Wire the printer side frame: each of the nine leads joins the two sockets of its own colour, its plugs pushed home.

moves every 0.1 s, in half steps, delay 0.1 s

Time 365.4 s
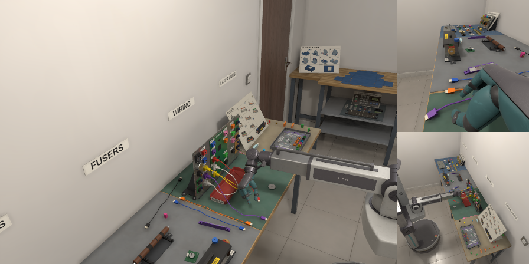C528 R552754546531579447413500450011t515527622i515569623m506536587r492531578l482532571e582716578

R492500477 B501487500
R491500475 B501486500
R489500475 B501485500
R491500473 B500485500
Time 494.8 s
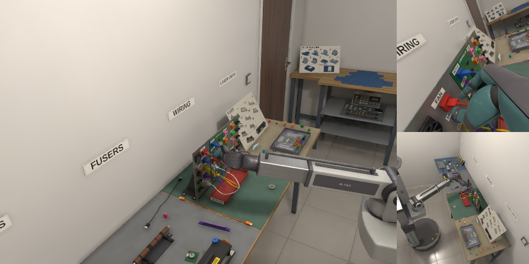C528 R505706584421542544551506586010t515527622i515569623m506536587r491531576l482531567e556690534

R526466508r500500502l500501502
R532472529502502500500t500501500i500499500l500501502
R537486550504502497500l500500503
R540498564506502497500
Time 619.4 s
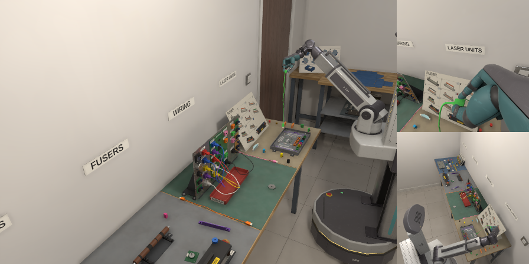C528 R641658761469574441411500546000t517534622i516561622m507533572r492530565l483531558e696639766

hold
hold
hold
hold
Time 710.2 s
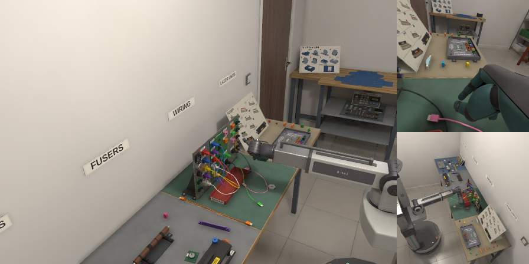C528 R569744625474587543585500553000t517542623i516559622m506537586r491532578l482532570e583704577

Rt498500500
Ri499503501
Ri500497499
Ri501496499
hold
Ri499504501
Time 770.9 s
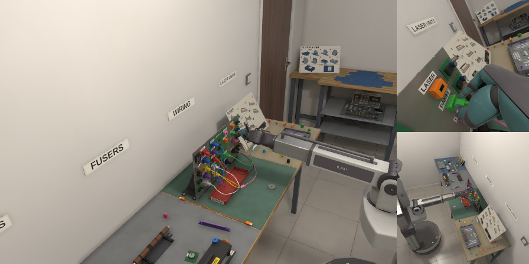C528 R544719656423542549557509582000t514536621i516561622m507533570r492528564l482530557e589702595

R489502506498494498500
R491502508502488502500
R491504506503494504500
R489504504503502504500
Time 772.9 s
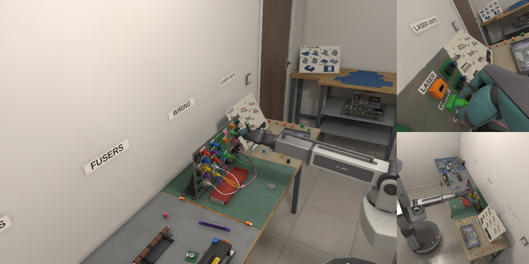C528 R545719656422541547555509583000t514535622i516562622m507533575r492529568l483531560e591702596

Rr500500502l500500502
R500500500t501501499i500497499m500501504r499500503l500500502
R502500502t501496500i500503500m500502507r499500503l500501505
Rt501493500i499506501m499503508r500501503
R504500499t500493500i499507501m499502507r500501503
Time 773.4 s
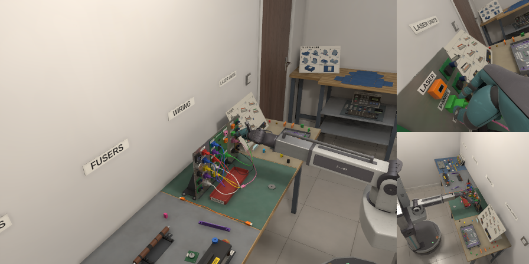C528 R545719656422541547554509583003t515531622i516564623m507535583r492530573l482531565e591702596

R513492494t500495500r500501503l500501502
R522484488t500498500i500502500r500501503l500501502
R531478478500496500500r500501503l500501502
R533478470500492498500l500500504
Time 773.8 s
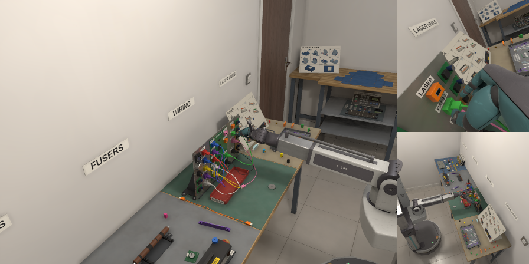C528 R549716653421541546554509584011t515527622i515568623m506536587r492531576l482532567e596699593

R528490462501480496500
R515504459503470495500
R509510458503464495500
R506510456501464494500
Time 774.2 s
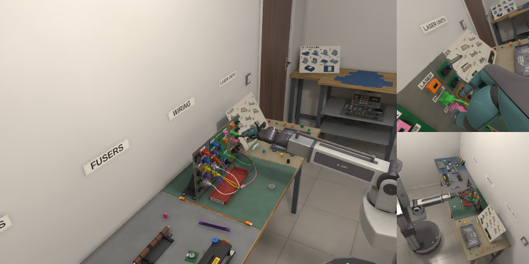C528 R553716644415543530536506593011t515526622i515568623m506536587r492532578l482532570e608699588

R509510458501464494500
R507510460503462495500
R505510460503462495500
R505512460503464493500
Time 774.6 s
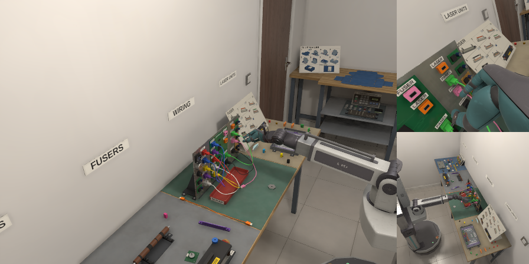C528 R555718634412546508510503599011t515526622i515568623m506536587r492532578l482532570e618700587

R505512460501464494500
R505510460501462494500
R505510462503462493500
R503510463503462493500
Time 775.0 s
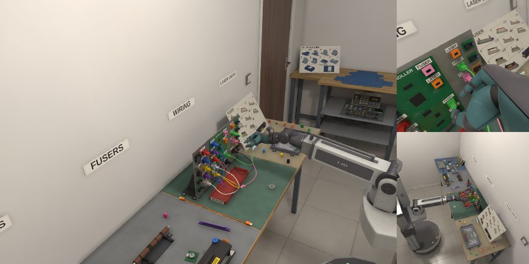C528 R556720624415551485483501599011t515526622i515569623m506536587r492532578l482532570e625701589

R503510461501462494500
R503510461501462494500
R501512461501462494500
R501512461501462494500
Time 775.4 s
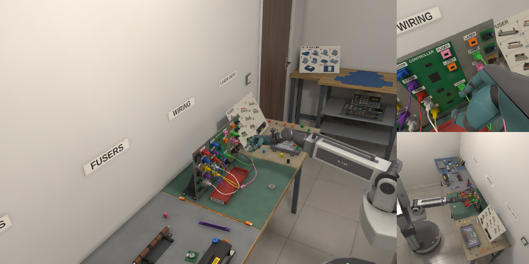C528 R558723615424554464457501590011t515526622i515569623m506536587r492532578l482532570e628701592

R501512459501462496500
R500512457503464495500
R500514455503464493500
R498516454503462493500
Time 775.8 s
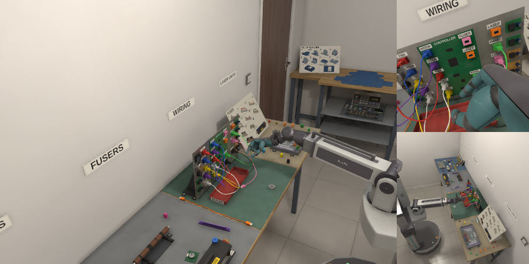C528 R558725604438558447435500576011t515526622i515569623m506536587r492532578l482532570e627701594

R495516452503462495500
R493518450503464495500
R490520447505464495500
R488520445505462495500
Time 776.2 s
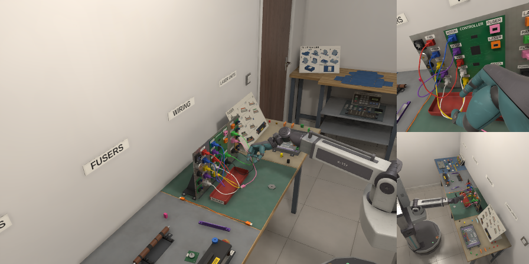C528 R558729593456562435417500556011t515526622i515569623m506536587r492532578l482532570e623703595

R488522445506462497500
R486522444506464497500
R483524442506464499500
R481526440508464499500
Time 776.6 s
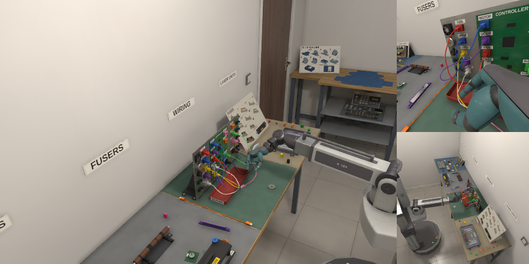C528 R556734580476566428405499531011t515526622i515569623m506536587r492532578l482532570e615705594

R479526439508464499500
R479526439508464501500
R479526439508466501500
R477526439508466501500
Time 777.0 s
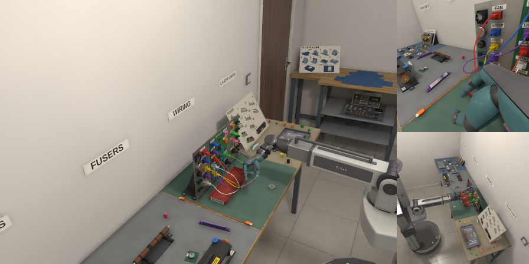C528 R552740566495570429400498505011t515526622i515569623m506536587r492532578l482532570e603708589

R476528437508464501500
R478528437508464501500
R478526437508464501500
R476526437508466501500
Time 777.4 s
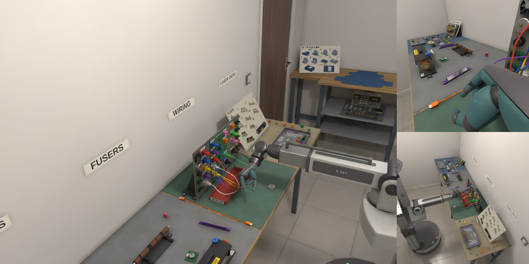C528 R548746552514575435403498477011t515526622i515569623m506536587r492532578l482532570e590711582

R477526439508468501500
R481524442506470501500
R486518458504476501500
R491512475504486499500
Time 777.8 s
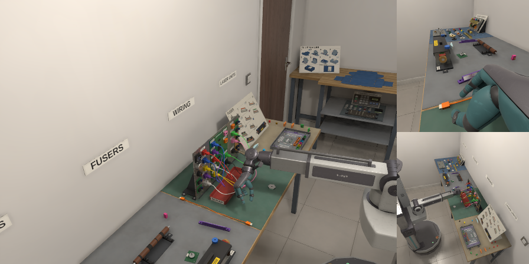C528 R545751541526578443409499458011t515526622i515569623m506536587r492532578l482532570e580713576

R496504491502494500500
R498500498
hold
hold
hold
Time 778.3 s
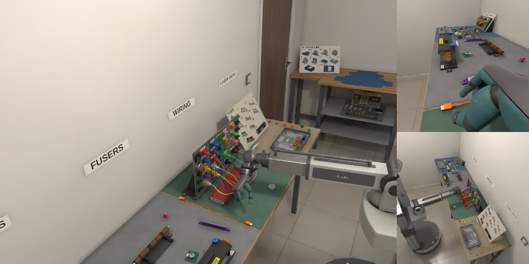C528 R544752539528579445411500454011t515526622i515569623m506536587r492532578l482532570e577714573

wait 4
R499508492500492500500
R499518482500484502500
R497530472502478502500
R498536466502472502500
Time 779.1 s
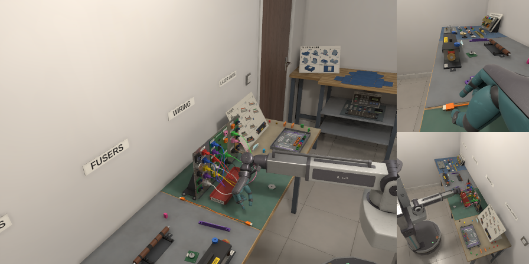C528 R544756535533580449416500445011t515526622i515569623m506536587r492532578l482532570e573717570

R498540464502470502500
R498540466502472502500
R499540474502478502500
R499536484502486500500
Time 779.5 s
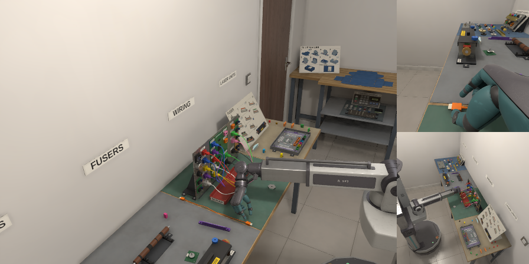C528 R544764528542581458429500429011t515526622i515569623m506536587r492532578l482532570e565724564

R499532492500494500500
R500528498
R500520502
R500512502
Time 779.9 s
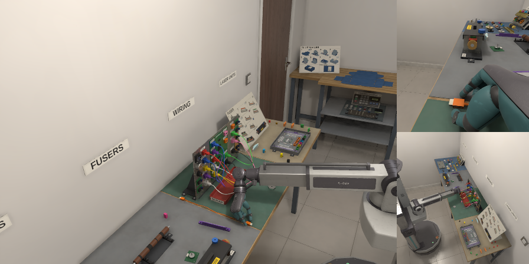C528 R544770527543581460431500427010t516527622i515569623m506536587r492532578l482532570e563729563

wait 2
R502508498t499504499i500496499m500499498r500499498l501500499
R501508496t499509498i501490499m501498496r500499496l501500497
Rt500515496i502485497l502499496
Rt500514496i502485497m500498496r500499496l502499496
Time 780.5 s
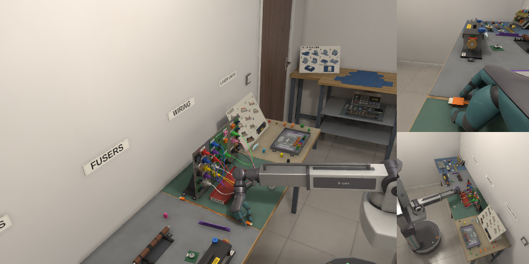C528 R544770527543581460431500427007t517529621i516567623m506535585r492531577l482532569e563729563

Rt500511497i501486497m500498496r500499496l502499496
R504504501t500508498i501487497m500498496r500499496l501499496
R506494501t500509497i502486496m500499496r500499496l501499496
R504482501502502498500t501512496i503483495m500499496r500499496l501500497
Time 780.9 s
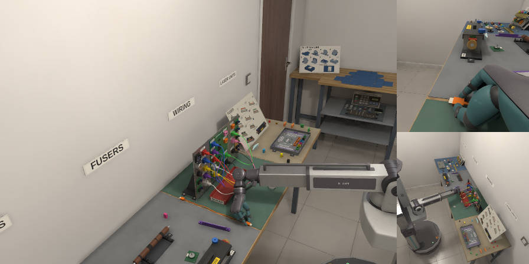C528 R544770526542581459431499427000t516537620i516563622m507533580r492530572l484530563e563729563

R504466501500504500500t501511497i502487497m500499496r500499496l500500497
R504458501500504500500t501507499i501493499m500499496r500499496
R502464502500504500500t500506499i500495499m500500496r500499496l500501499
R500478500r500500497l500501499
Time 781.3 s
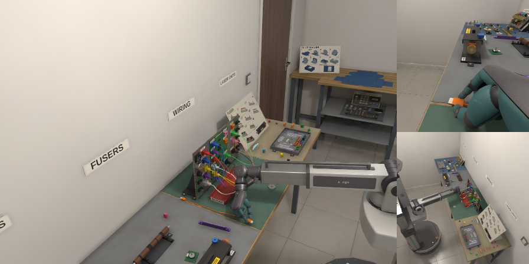C528 R545764526542581459430500429000t516535621i516561622m507532575r492529568l483530559e565724562

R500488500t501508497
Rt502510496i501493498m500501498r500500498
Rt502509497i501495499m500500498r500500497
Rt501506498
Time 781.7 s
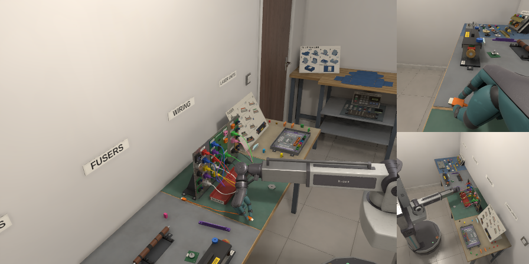C528 R545761526541581458429500430000t516535621i516562622m507532572r492529566l483531558e566721562

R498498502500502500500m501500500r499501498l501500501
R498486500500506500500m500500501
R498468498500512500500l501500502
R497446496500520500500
